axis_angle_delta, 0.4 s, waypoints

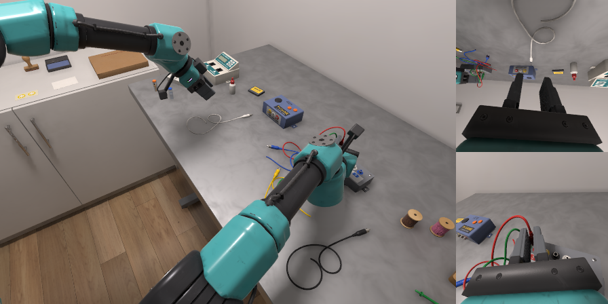R 1023 -49 79, 93 33 -16, 33 -94 0, 10. L 850 332 132, 55 -26 -80, 44 90 1, 32. Camera 466 -251 567, 44 55 -72, 78 -63 0

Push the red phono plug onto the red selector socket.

right position: 0.1 0.0 -0.7; rotation: 0.29 -0.75 -0.60 0.1; gripper: 0.0
left position: 0.0 0.0 0.0
